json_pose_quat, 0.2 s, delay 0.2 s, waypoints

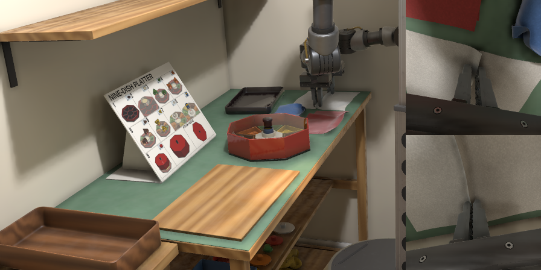R 421 -222 14, 5 -11 -99, 94 35 0, 2. L 358 -55 14, 4 -12 -99, 94 35 0, 8. Base. Camera -1083 1785 695, 72 -62 -31, -68 -73 -10
{"right": {"position": [0.421, -0.222, 0.014], "rotation": [0.050, 0.567, 0.821, -0.033], "gripper": 0.002}, "left": {"position": [0.358, -0.055, 0.014], "rotation": [0.052, 0.567, 0.821, -0.036], "gripper": 0.008}, "base": [0.000, 0.000, 0.000]}

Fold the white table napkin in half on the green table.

{"right": {"position": [0.421, -0.222, 0.015], "rotation": [0.053, 0.568, 0.821, -0.030], "gripper": 0.003}, "left": {"position": [0.357, -0.054, 0.014], "rotation": [0.048, 0.568, 0.821, -0.034], "gripper": 0.003}}
